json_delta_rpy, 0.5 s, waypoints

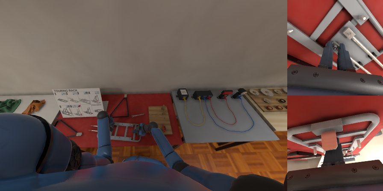R 365 141 24, -6 70 -71, -100 -8 0, 0. L 369 360 35, 1 0 -100, -59 81 0, 16. Base. Camera 102 11 902, 61 10 -78, 17 -99 0

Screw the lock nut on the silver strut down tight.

{"right": {"position": {"x": 0.0, "y": 0.2, "z": -7.1}, "rotation": {"roll": -0.6, "pitch": 0.0, "yaw": -0.1}}, "left": {"position": {"x": 1.4, "y": 0.9, "z": -0.4}, "rotation": {"roll": -0.3, "pitch": 0.3, "yaw": 65.1}}, "base": {"forward": 0.1, "left": -0.2, "turn_left": 0.0}}
